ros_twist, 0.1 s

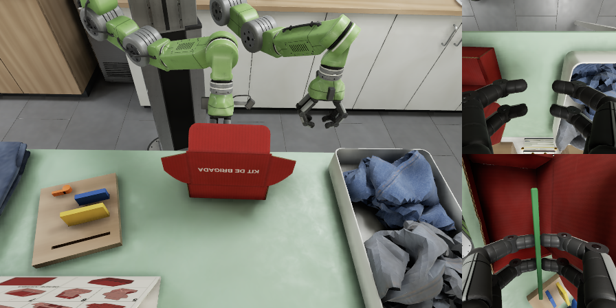R 539 20 966, 42 -16 -89, 83 -32 45, 1, tips 18 -10 130, 18 8 130, -18 8 130, -18 -9 130. L 575 310 989, 22 -8 -97, 35 94 0, 30, tips 18 23 131, 18 -23 130, -18 -23 130, -18 23 131. Base. Camera 1046 -144 1590, -58 23 -78, 33 94 3

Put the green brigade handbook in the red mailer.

right_twist: {linear: {x: 0.021, y: 0.003, z: -0.036}, angular: {x: -0.03, y: -0.05, z: 0.00}}
right_gripper: {position: 0.000}
right_thumb: {thumb_x: 0.000, thumb_y: 0.000, thumb_z: 0.000}
right_index: {index_x: 0.000, index_y: 0.000, index_z: 0.000}
right_middle: {middle_x: 0.000, middle_y: 0.000, middle_z: 0.000}
right_ring: {ring_x: 0.000, ring_y: 0.000, ring_z: 0.000}
left_twist: {linear: {x: 0.000, y: 0.000, z: 0.000}, angular: {x: 0.00, y: 0.00, z: 0.00}}
left_gripper: {position: 0.030}
left_thumb: {thumb_x: 0.000, thumb_y: 0.000, thumb_z: 0.000}
left_index: {index_x: 0.000, index_y: 0.000, index_z: 0.000}
left_middle: {middle_x: 0.000, middle_y: 0.000, middle_z: 0.000}
left_ring: {ring_x: 0.000, ring_y: 0.000, ring_z: 0.000}
cmd_vel: {linear: {x: 0.000, y: 0.000}, angular: {z: 0.00}}
